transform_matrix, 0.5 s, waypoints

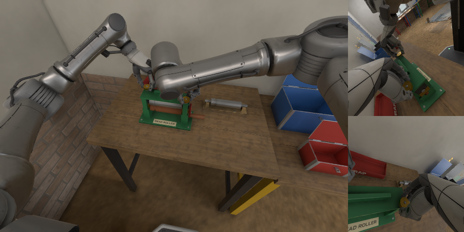R 604 42 162, -1 0 -100, 78 -63 0, 24, tips 15 29 135, 26 69 136, 6 69 135, -11 43 71. L 657 221 162, 0 0 -100, 21 98 0, 24, tips 15 -30 135, 25 -71 136, 6 -70 137, -11 -65 131. Base. Head 9 47. Camera 135 14 571, 66 11 -74, 16 -99 0
right matrix: 0.632 0.775 -0.006 0.604 0.775 -0.632 -0.004 0.042 -0.007 -0.002 -1.000 0.162; gripper: 0.024; thumb: 0.015 0.029 0.135; index: 0.026 0.069 0.136; middle: 0.006 0.069 0.135; ring: -0.011 0.043 0.071
left matrix: -0.977 0.215 0.001 0.657 0.215 0.977 -0.002 0.221 -0.002 -0.002 -1.000 0.162; gripper: 0.024; thumb: 0.015 -0.030 0.135; index: 0.025 -0.071 0.136; middle: 0.006 -0.070 0.137; ring: -0.011 -0.065 0.131
base: 0.000 0.000 0.000
head: 0.164 0.828

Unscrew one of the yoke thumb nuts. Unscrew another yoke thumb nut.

right matrix: 0.631 0.776 -0.006 0.603 0.776 -0.631 -0.004 0.043 -0.007 -0.002 -1.000 0.161; gripper: 0.004; thumb: 0.023 0.081 0.107; index: 0.022 0.043 0.124; middle: 0.005 0.046 0.123; ring: -0.011 0.043 0.066
left matrix: -0.977 0.215 0.001 0.657 0.215 0.977 -0.002 0.222 -0.001 -0.002 -1.000 0.161; gripper: 0.004; thumb: 0.023 -0.081 0.106; index: 0.021 -0.037 0.120; middle: 0.005 -0.051 0.126; ring: -0.011 -0.062 0.131
